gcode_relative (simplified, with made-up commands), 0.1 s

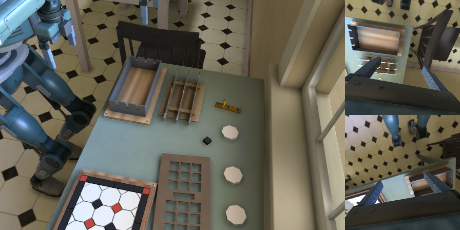R 335 -109 1057, 0 0 -100, 0 100 0, 110. L 514 195 1063, 0 0 -100, 0 100 0, 110. Base. Camera 854 -745 1658, -16 63 -76, 96 29 4

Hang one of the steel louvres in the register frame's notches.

M100 (base) 1.8 0.0 0.3
